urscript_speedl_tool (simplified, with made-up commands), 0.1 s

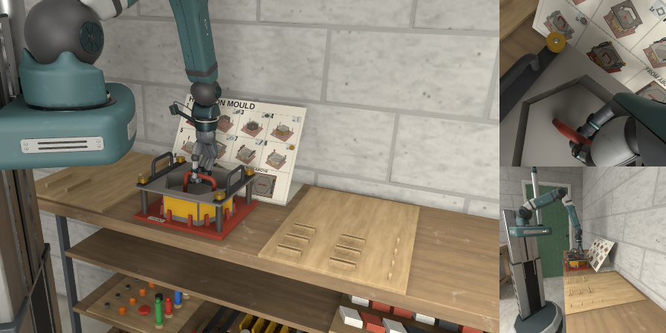R -139 445 1095, -32 80 -51, 43 60 67, 0, tips 14 46 121, 21 52 125, 3 48 125. Base. Camera 553, 1 35 94, 100 -3 0

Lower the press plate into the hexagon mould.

speedl(in_tool([0.000, 0.019, 0.018, 0.00, 0.00, 0.00]), a=5)
rq_move(255)
set_thumb([0.000, 0.000, 0.000])
set_index([0.000, 0.000, 0.000])
set_middle([0.000, 0.000, 0.000])
set_base([0.000, 0.000, 0.00])
